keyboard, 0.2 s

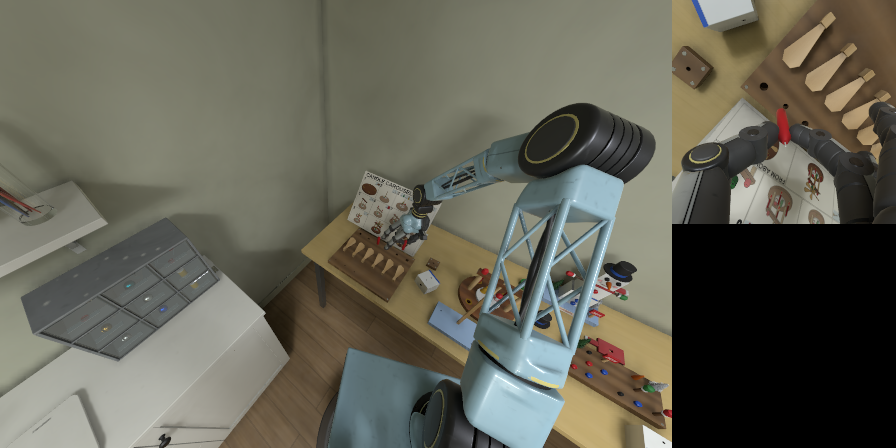R 322 807 640, -5 100 2, -100 -5 -7, 8, tips 0 -16 175, 30 96 176, 0 14 178, -30 95 176. Base. Camera 1759, 0 73 68, 100 0 0

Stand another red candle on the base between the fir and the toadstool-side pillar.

> d39 r15 s36 e3 x8
